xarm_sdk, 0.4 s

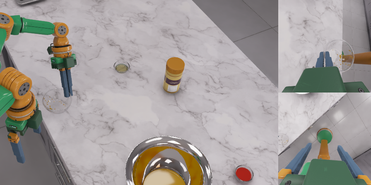R 278 25 348, 0 0 -100, 0 -100 0, 80. L 211 408 80, 30 -50 -81, -53 -79 30, 4. Camera 627 -453 1227, -12 63 -77, 96 27 7
right.set_servo_cartesian([277.9, 25.2, 348.1, -179.9, 0.0, 0.0])
right.set_gripper_position(850)
left.set_servo_cartesian([210.7, 407.8, 79.6, 160.0, -30.1, -23.5])
left.set_gripper_position(44)

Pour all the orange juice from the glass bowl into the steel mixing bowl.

right.set_servo_cartesian([278.0, 25.6, 347.9, -179.9, 0.0, 0.0])
left.set_servo_cartesian([207.0, 410.6, 48.1, 160.2, -29.7, -23.5])
left.set_gripper_position(0)
